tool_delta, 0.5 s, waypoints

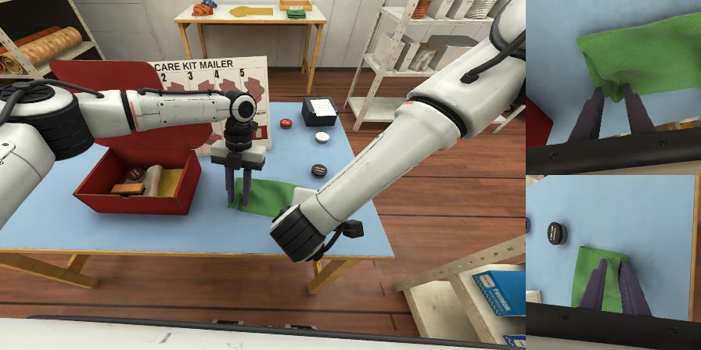R 114 465 248, 25 80 54, -17 59 -79, 21. L -71 470 296, -7 94 -33, 98 0 -21, 32. Base. Head 3 50. Camera 491, 0 77 64, 100 0 0

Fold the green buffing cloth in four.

R502505489500500500505 L498483497500500500523 B500500500 E501500
